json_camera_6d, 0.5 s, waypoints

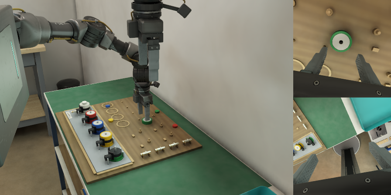R 3 -73 708, 1 91 42, 21 41 -89, 110. L -13 82 1392, 4 91 42, 44 36 -82, 62. Base. Camera 1539, -1 -91 -42
{"right": {"position": [0.003, -0.073, 0.708], "rotation": [0.979, -0.098, 0.181, 0.205, 0.407, -0.890], "gripper": 0.110}, "left": {"position": [-0.013, 0.082, 1.392], "rotation": [0.895, -0.220, 0.388, 0.444, 0.362, -0.820], "gripper": 0.062}, "base": [0.000, 0.000, 0.000]}

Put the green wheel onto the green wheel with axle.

{"right": {"position": [0.003, -0.073, 0.708], "rotation": [0.979, -0.097, 0.181, 0.205, 0.408, -0.890], "gripper": 0.110}, "left": {"position": [0.001, 0.077, 1.407], "rotation": [0.896, -0.197, 0.398, 0.444, 0.365, -0.818], "gripper": 0.062}, "base": [0.000, 0.000, 0.000]}
